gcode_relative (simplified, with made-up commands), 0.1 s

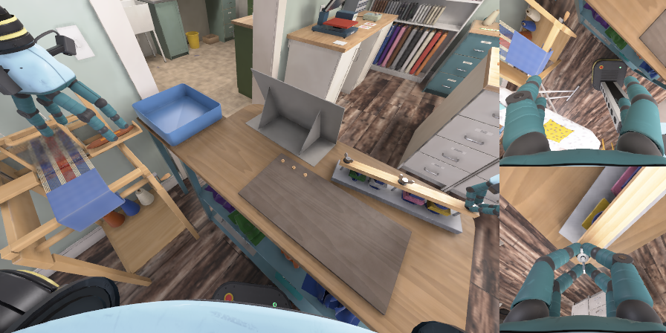R 431 -648 101, -1 -1 -100, 96 27 -1, 0, tips 18 -8 131, 19 6 129, -19 9 132, -19 -5 130. L 362 359 363, 0 0 -100, 0 -100 0, 112, tips 19 66 131, 19 -66 131, -19 -66 131, -19 66 131. Base. Camera 127 8 579, 62 7 -78, 11 -99 0

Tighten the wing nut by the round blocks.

G4 P0
